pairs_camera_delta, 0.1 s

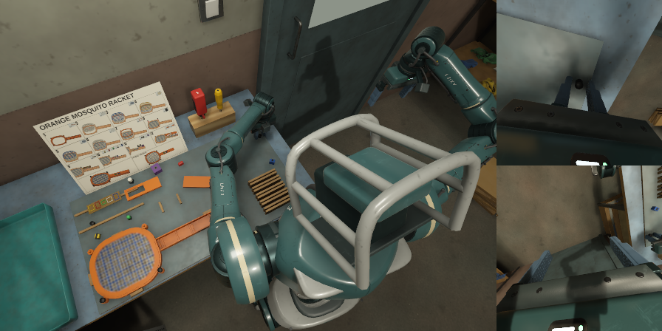R 455 -221 876, -3 45 89, -95 27 -17, 110. L 49 -133 1154, -3 45 89, 88 -41 24, 28. Base. Camera 989, 3 -46 -89

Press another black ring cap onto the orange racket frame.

R: position x=+0 y=+0 z=+0 | L: position x=+0 y=+0 z=+0 rotation rx=-0.2 ry=+0.1 rz=-0.1 grip=-28 | base forward=+0 left=+0 turn_left=+0.0
